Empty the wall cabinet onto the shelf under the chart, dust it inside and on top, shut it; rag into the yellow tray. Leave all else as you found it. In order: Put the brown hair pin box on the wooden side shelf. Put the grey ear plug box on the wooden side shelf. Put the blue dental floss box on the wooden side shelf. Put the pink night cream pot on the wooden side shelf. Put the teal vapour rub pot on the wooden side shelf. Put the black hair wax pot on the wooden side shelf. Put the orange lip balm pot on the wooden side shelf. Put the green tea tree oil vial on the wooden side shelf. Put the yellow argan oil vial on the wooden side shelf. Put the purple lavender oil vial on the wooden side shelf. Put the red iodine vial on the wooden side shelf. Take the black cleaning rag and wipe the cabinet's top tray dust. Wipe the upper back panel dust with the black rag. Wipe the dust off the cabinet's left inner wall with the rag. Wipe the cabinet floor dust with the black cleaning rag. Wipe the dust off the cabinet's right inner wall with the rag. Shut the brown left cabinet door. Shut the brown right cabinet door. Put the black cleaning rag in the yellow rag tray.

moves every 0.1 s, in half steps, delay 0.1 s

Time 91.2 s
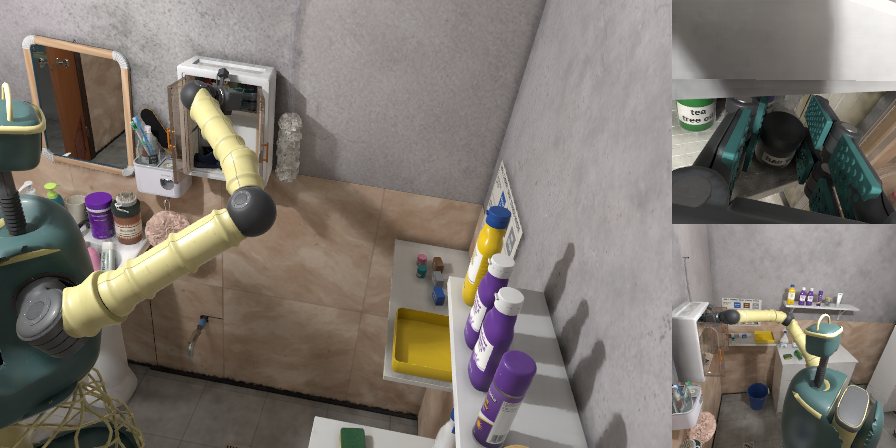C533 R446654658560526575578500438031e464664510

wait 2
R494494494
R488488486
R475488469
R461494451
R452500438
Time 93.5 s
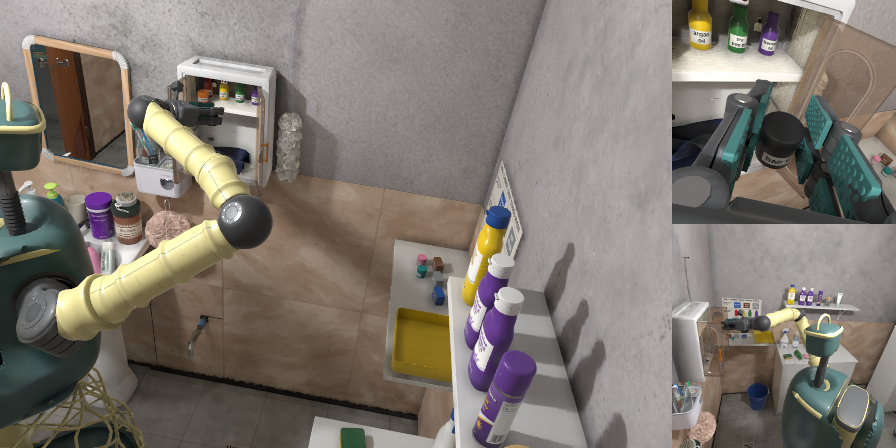C533 R422654619561525575577500437031e464656486

R569548455498512501500e529542450
R586552470498512501500
R591552481500512500500
R591550486500512500500
R592550487500512500500
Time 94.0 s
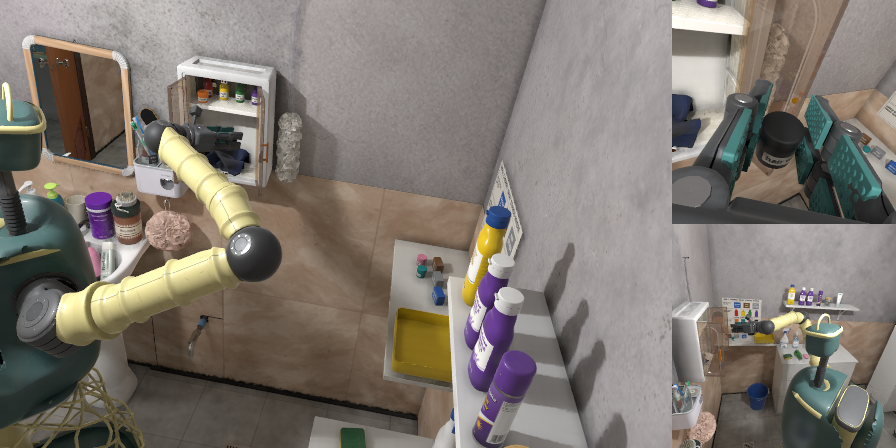C533 R440666607568526569571500430031e471667472

R592548487500512500500
R594550486500512500500
R593550485500512500500e520550468
R591550486500512500500
R592552487500512500500
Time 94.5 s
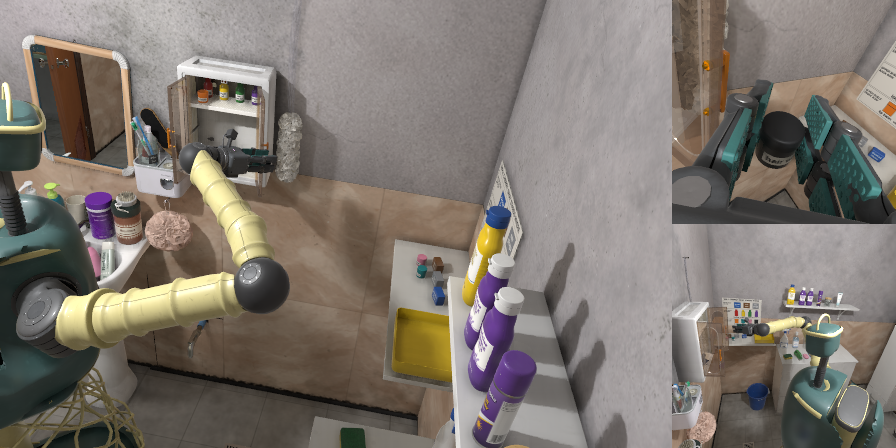C533 R466680603575526561563500422031e477679462

R591550486499510498500
R591550486499510498500
R591548486500512500500
R591550486500512500500
R589550487500512500500
